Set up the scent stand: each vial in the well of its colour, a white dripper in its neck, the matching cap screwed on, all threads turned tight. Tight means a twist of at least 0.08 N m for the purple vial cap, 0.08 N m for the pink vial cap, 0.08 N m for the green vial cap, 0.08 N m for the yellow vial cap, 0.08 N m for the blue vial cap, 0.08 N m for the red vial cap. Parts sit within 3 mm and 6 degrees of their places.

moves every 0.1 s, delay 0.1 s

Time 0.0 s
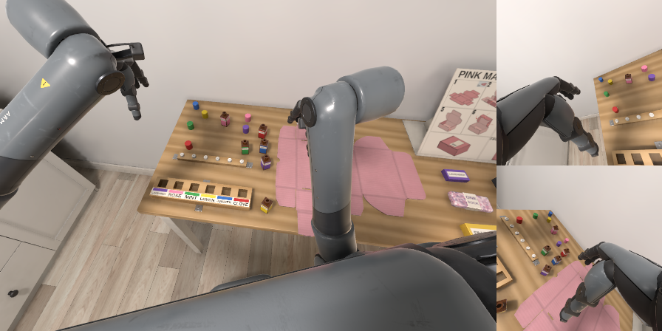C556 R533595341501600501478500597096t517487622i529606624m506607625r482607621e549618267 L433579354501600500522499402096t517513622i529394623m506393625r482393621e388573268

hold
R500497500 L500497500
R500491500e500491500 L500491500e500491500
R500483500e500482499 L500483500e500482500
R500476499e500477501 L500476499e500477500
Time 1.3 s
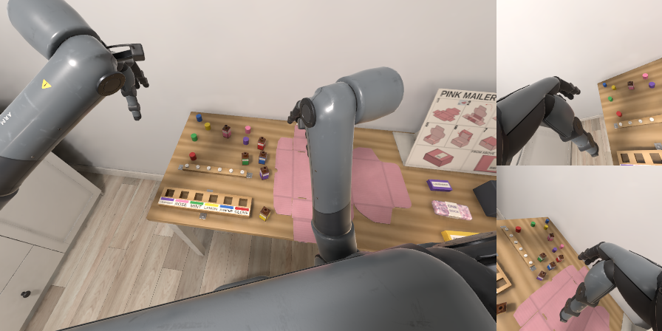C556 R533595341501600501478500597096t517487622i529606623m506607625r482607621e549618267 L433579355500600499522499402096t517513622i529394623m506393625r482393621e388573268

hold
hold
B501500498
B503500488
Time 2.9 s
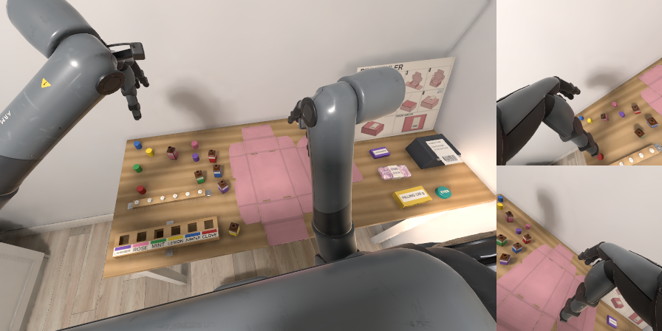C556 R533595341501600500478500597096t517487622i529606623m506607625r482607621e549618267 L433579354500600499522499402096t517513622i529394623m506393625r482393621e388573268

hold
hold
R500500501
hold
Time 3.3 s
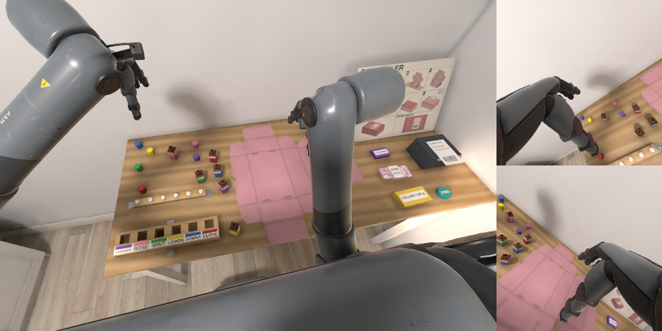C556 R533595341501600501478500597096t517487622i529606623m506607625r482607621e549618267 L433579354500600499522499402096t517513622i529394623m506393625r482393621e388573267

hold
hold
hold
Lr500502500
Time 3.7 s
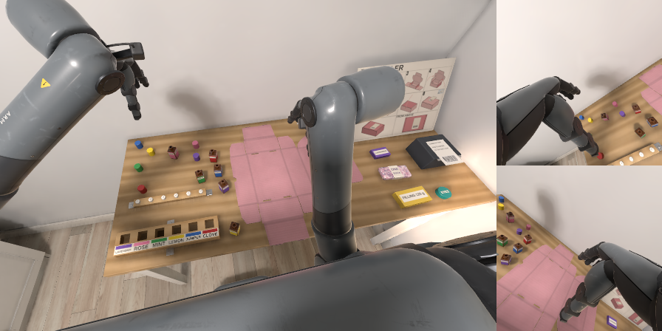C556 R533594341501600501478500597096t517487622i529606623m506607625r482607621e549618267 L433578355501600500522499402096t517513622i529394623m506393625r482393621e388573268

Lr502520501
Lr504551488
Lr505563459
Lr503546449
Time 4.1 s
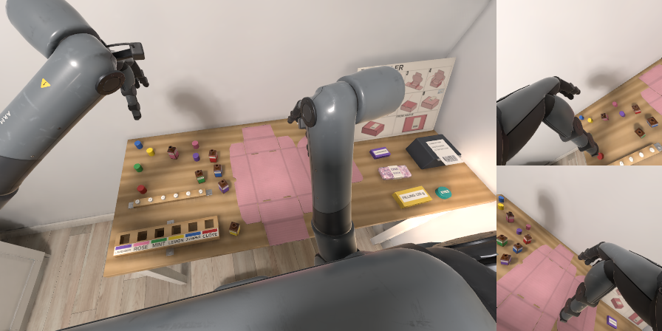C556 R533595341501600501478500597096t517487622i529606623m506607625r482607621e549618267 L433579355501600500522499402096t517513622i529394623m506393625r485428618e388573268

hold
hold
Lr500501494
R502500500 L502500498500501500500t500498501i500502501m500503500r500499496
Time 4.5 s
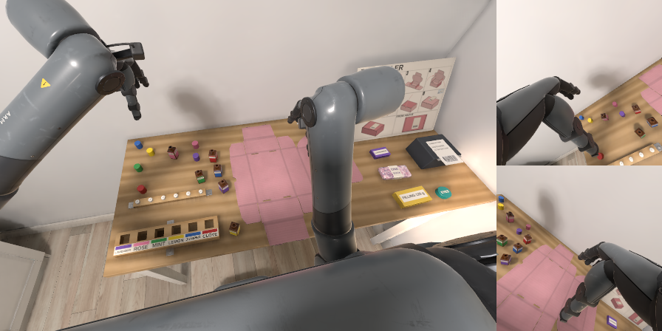C556 R533595341501600501478500597096t517487622i529606623m506607625r482607621e549618267 L433579354501600500522499402096t517513622i529394623m506393625r487461571e388573268

R512500502 L510498491500504500500t500492502i499508501m500508500
R524500505 L521497483500509500500t500489502i499511501m500512500r500499498
R534500507 L534499473500516500500t500489501i499511500m500512500
R539500508e524499505 L543504466500522500500t500488500i499511500m500512500
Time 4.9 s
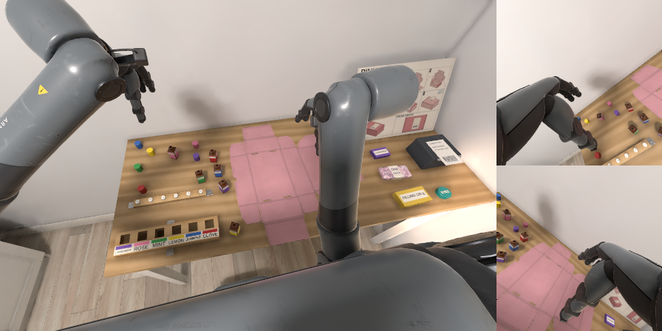C556 R540595342501600500478500597096t517487622i529606623m506607625r482607621e550618267 L440578349501600500512500401085t517504624i528404625m506402625r487460567e388574267

R540500508e537498504 L545511464500527500500t500490500i499512500m500512500
R541499508e541496501 L544517464499530500500t500489500i499512500m500512500
R540499509e536494500 L542524465499533500500t500488500i499512500m500512500
R539499509e524495501 L539531467499536500500t500489500i499510500m500511500
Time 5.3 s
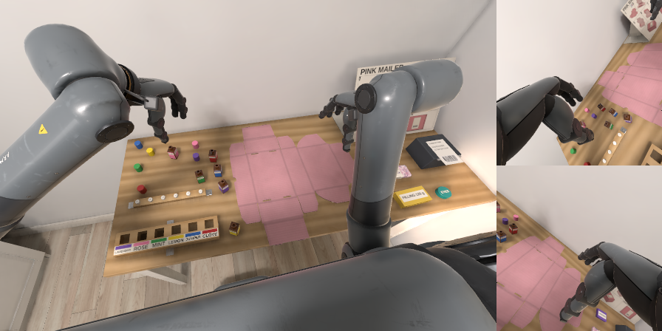C556 R557594346500600500478500597096t517487622i529606623m506607625r482607621e563617269 L459583334500600499471499404058t517492624i527418625m506417625r487460567e388578263

R534500507 L536536470499537499500t500491500i500505500m500505500
R527500506 L533541473500538499500t500498500i500503500m500504500
R515500503 L530546475500539499500t500498500
R506500501 L527549478500539500500i500502500
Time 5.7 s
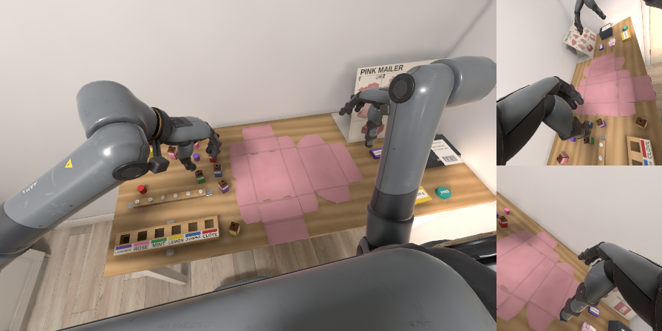C556 R571595349500600500478500597096t517487622i529606623m506607625r482607621e570615271 L474599321500600500425500434041t517483624i526425625m506425625r487460567e388584257

L524551481500538500500t500491498i500506499m500505499r500500498
L521554483499536500500t500498500i500501500m500501500r500500499
L518556486499534499500i500499500m500499500r500500501
L515556488500532499500r500500501
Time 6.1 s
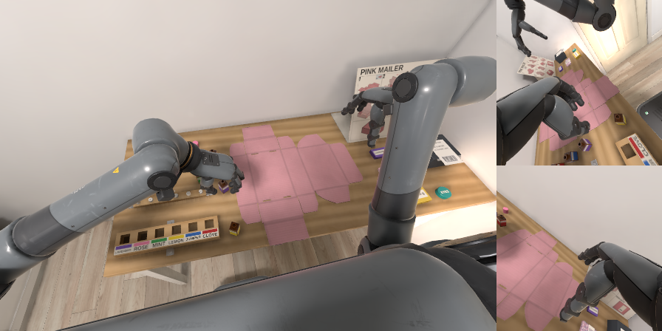C556 R571595350501600500478500597096t517487622i529606623m506607625r482607621e571615271 L484622313499600499401499483033t517478623i526428624m506428624r487460566e391588257

L513556490500529500500
L510554491500524500500
L507545493500518499500
L505533496500512499500
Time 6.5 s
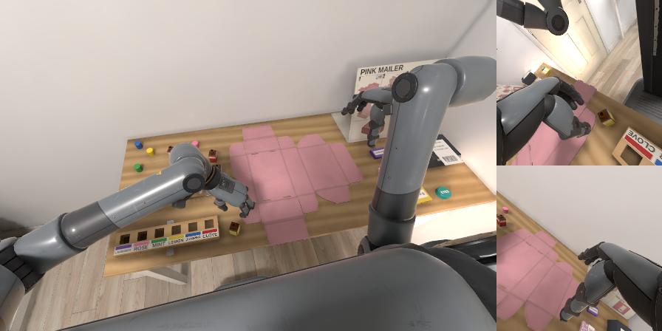C556 R571595349501600500478500597096t517487622i529606623m506607625r482607621e571615271 L489646309500600499403500523038t517480624i526426625m506426624r487460567e398593261

L502517498
L500505500501501500500
hold
hold
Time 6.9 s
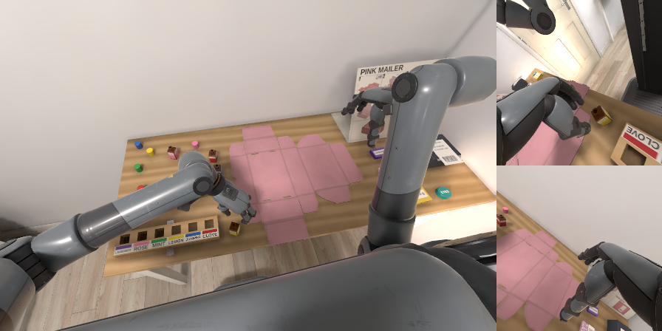C556 R571595349501600500478500597096t517487622i529606623m506607625r482607621e571615271 L490652308501600499405501531038t517480624i526426625m506426624r487460567e401595262

hold
hold
L498505495
L497512490
L496518487500499500500
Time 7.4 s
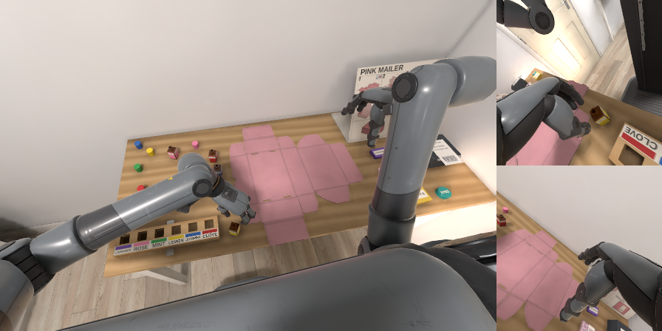C556 R571595349501600500478500597096t517487622i529606623m506607625r482607621e571615271 L490654307500600499405501530038t517480624i526426625m506426624r487460567e400595262

L496521487t500496500i500503500m500503500
L496521491500499500500t500493500i500505500m500505500
L498517495
L499510498t500494500i500505500m500505500
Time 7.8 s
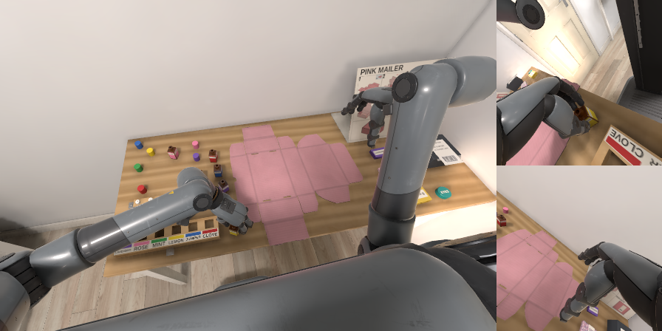C556 R571595350501600500478500597096t517487622i529606623m506607625r482607621e571615271 L488662303501600499404501529030t517476624i526429625m506429625r487460567e400597257

L500503500t500495500i500505500m500505500
Lt500501500i500501500m500505500
Lt500495498i500502499m500502499
Lt501488497i500504499m500503498r500500497
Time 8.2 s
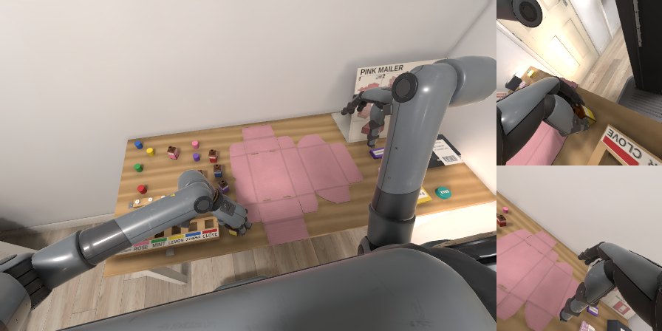C556 R571595350501600500478500597096t517487622i529606623m506607625r482607621e571615271 L488664302501600499404501529026t517475624i525432625m506433625r487460567e400598257

Lt501482495i500507498m500505497
Lr500500497
Li499508498m500508498r500500497
L500498500r500500497
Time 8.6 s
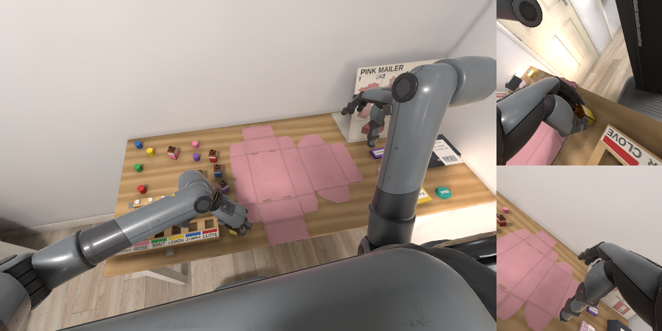C556 R571595349501600500478500597096t517487622i529606623m506607625r482607621e571615271 L488664302501600499404501529023t516472623i525432624m506432624r487460564e400598256

L499487500500497500500r500500497
L495476501500493500500t502485496r500500497
L483473505500480500500e482495477
L471477508499466500500r500499497
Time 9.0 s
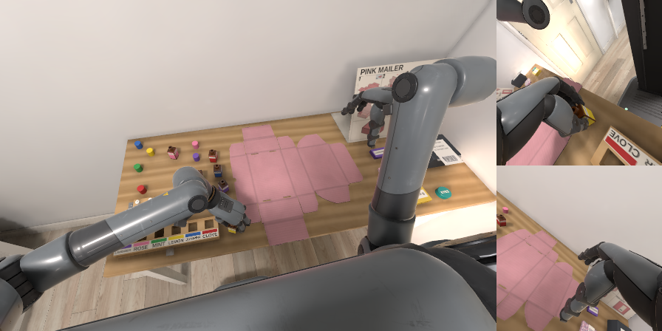C556 R571595349501600500478500597096t517487622i529606623m506607625r482607621e571615270 L486657303501600499402501521023t517472623i525432624m506432625r487460560e398596255

L466485508499459499500
L467491506500458499500
L468495504500458500500r500499499
L470496503500458500500e506509445
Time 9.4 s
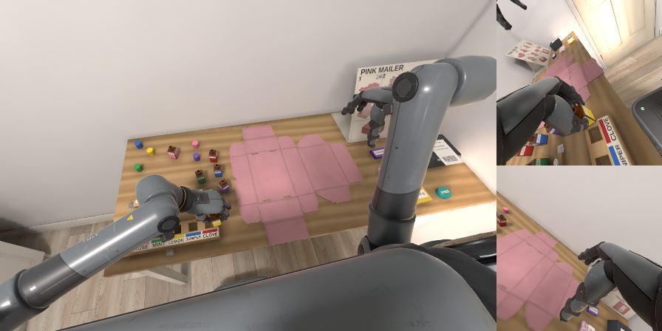C556 R571594350501600500478500597096t517487622i529606623m506607625r482607621e571615271 L473651306502600499408501461023t517472623i525432624m506432625r487459558e390595237

L471498501501458500500
L470499498501457501500
L469500496500458501500
L469501495500458500500
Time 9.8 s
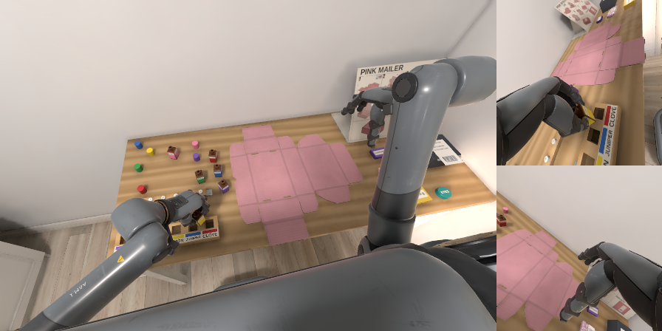C556 R571595350501600500478500597096t517487622i529606623m506607625r482607621e571615271 L459650306503600500448501415023t517472623i525432624m506432625r487458557e395599214

L466504493500457501500
L465506491500459501500
L471511490500469501500
L479515492500479501500
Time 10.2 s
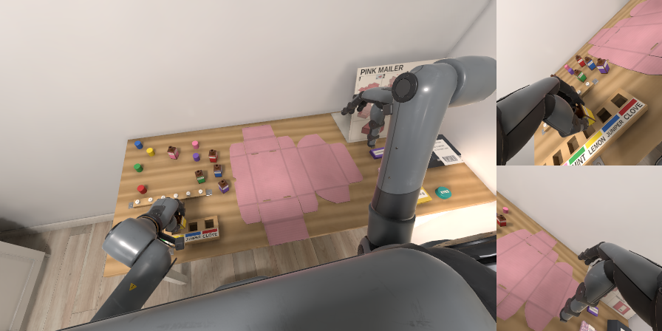C556 R571595349501600500478500597096t517487622i529606623m506607625r482607621e571615271 L445651303503600501506501400023t517472623i525432624m506432625r487458557e412605195

L489512495500489501500
hold
hold
hold
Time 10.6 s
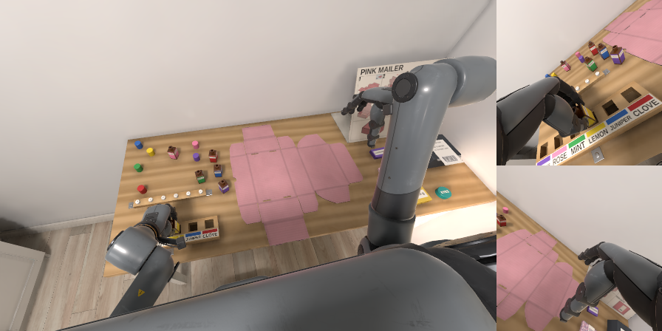C556 R571595349501600500478500597096t517487622i529606623m506607625r482607621e571615271 L441655301502600502520501402023t517472623i525432624m506432625r487458557e420606190

L501501500500501501500
L502502501500501502500
L501503501501500502500
L500504500
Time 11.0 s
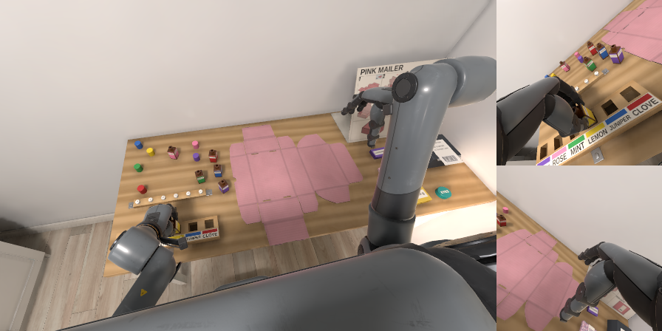C556 R571595349501600500478500597096t517487622i529606623m506607625r482607621e571615271 L441656302500600502519502402023t517472623i525432624m506432625r487458557e420606191

L500506499500500500500
L500506499
L500505500
L500505500
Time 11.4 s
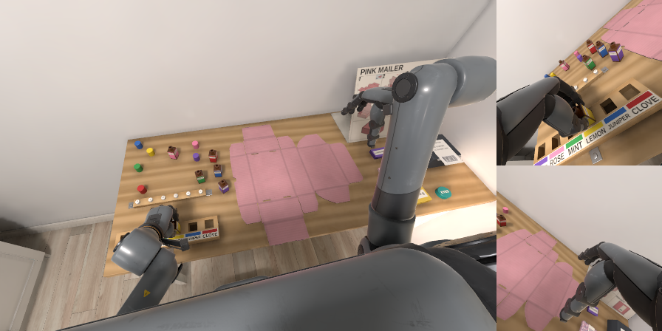C556 R571595349501600500478500597096t517487622i529606623m506607625r482607621e571615271 L441658302499600502519502402023t517472623i525432624m506432625r487458557e420606191

L500506500
L500506500
L500505500
L500505500
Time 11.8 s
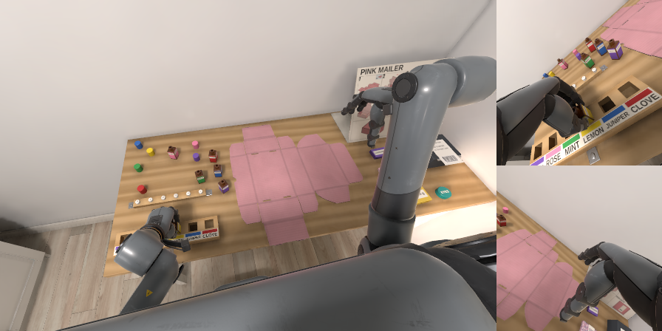C556 R571595349501600500478500597096t517487622i529606623m506607625r482607621e571615271 L441661302500600502519502402023t517472623i525432624m506432625r487458557e421606191

L500504500
L500503500
hold
hold
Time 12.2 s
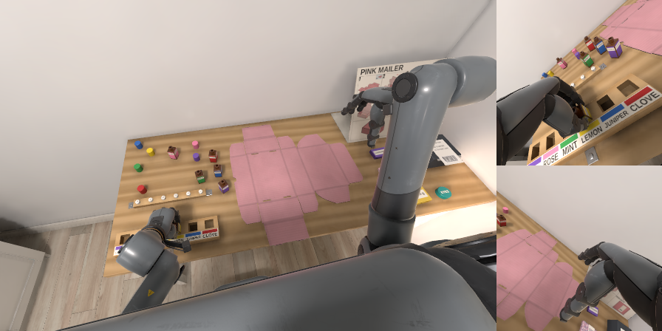C556 R571595349501600500478500597096t517487622i529606623m506607625r482607621e571615271 L441662302500600502519502402023t517472623i525432624m506432625r487458557e421607191

hold
L500500500t501493498i500504499m500504498
Lt501500500i500501500m500501500
Lt500501500i500499500m500499500
L500498499t500501500i500498500m500498500
L500486499t500501500i500497500m500497500
